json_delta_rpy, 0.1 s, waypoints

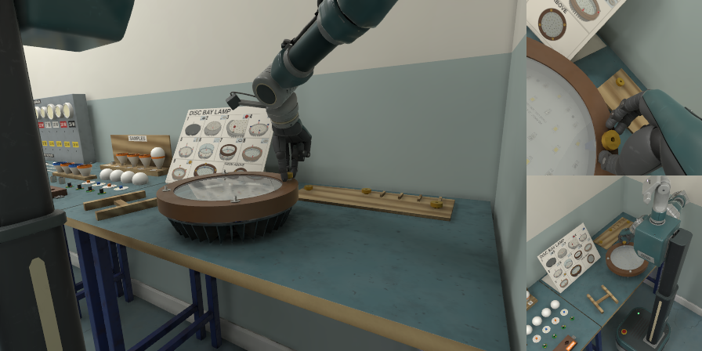R 374 -202 102, 0 -1 -100, 97 23 -1, 30, tips 15 24 124, 24 69 125, 6 69 125, -10 41 57, -22 42 52. Base. Camera -248 -545 249, 82 54 -21, 54 -84 -5

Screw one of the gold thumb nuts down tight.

{"arm": {"position": {"x": 0.1, "y": -0.8, "z": 1.2}, "rotation": {"roll": -0.1, "pitch": 0.0, "yaw": 10.9}, "grip": 0.34, "thumb": {"thumb_x": -0.4, "thumb_y": -1.4, "thumb_z": -0.3}, "index": {"index_x": 0.0, "index_y": 0.9, "index_z": 0.0}, "middle": {"middle_x": 0.0, "middle_y": 1.5, "middle_z": -0.2}, "ring": {"ring_x": -0.1, "ring_y": -0.9, "ring_z": 4.7}, "little": {"little_x": 0.1, "little_y": -0.5, "little_z": 3.1}}, "base": {"forward": 0.2, "left": -0.1, "turn_left": 0.0}}
